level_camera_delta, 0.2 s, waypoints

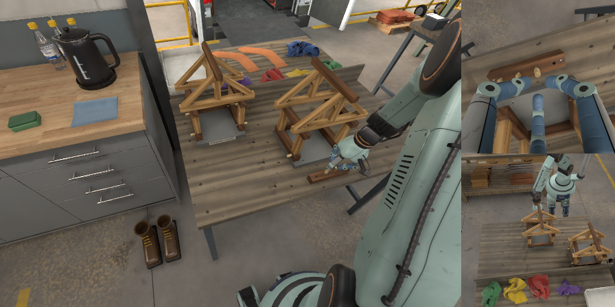R 383 642 439, -15 98 10, -87 -18 46, 25, tips 0 -20 146, 18 10 146, -18 10 146. Base. Head -17 53. Camera 1526, 0 80 61, 100 0 0

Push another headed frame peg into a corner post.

R495530505500500500501t500499500i500500500m500500500 B500500500 E500500
